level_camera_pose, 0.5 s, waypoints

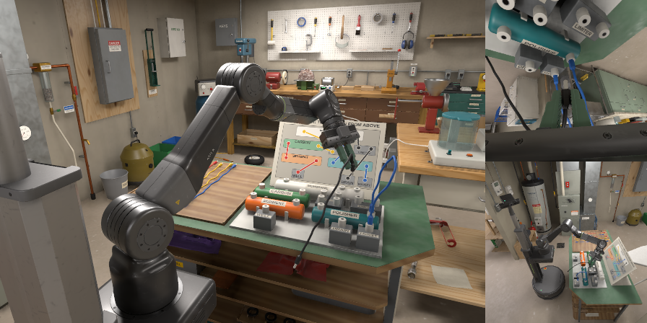R 327 360 967, 26 75 -60, 95 -10 29, 13. Base. Camera 1445, -1 33 94, 100 2 0
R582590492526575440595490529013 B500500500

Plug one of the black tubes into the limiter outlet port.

R601602495528572436591501542000
